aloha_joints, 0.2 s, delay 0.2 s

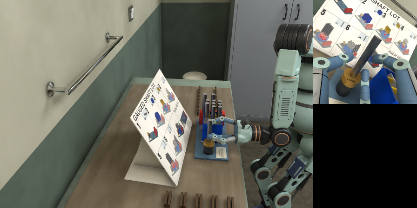R joints -42 57 112 60 -91 83, 514 210 114, 95 -32 -2, -32 -95 1, 37, tips 0 -33 146, 19 13 146, -20 12 146. Torso joints 280. Base. Camera 873 1107 750, -15 -87 -47, -98 18 -3
[-0.729, 1.003, 1.958, 1.048, -1.585, 1.444, 0.26, 0.000, -0.033, 0.146, 0.019, 0.013, 0.146, -0.020, 0.012, 0.146, 0.280, 0.000, 0.000, 0.000]

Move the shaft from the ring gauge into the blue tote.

[-0.693, 0.708, 2.198, 0.889, -1.195, 1.529, 0.28, 0.000, -0.028, 0.147, 0.024, 0.014, 0.147, -0.023, 0.014, 0.147, 0.280, 0.000, 0.000, 0.000]
